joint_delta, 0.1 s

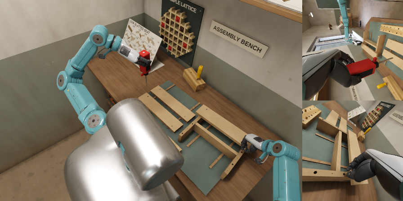R joints 80 34 -66 72 91 -67 -33, 597 -159 135, 0 0 -100, 43 90 0, 0, tips 15 39 124, 24 52 125, 6 53 125. L joints 119 96 -61 115 124 -76 -73, 379 382 451, 79 5 -62, -7 100 0, 36, tips 16 -21 124, 24 -72 126, 6 -71 125. Torso joints 314. Base. Camera -1 -179 959, 38 51 -77, 80 -60 0

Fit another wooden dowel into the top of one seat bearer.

R497506491500517517492501t500502499i499499499m500499500 L500500500501500500501485t504464487i498520494m499518493 B500500500
